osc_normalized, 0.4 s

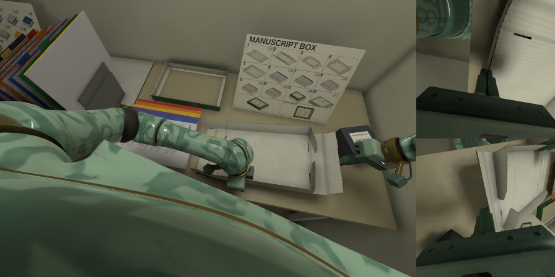R 432 -281 938, -8 43 -90, -18 88 44, 0. L 269 -17 867, 4 -23 -97, 98 20 -1, 1. Base. Camera 89 26 1477, 41 18 -89, 41 -91 0

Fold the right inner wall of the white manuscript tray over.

[-0.004, 0.046, -0.230, -0.180, -0.028, -0.002, 1.00, 0.011, -0.043, -0.149, 0.203, 0.039, -0.006, 1.00, 0.000, 0.000, 0.000]
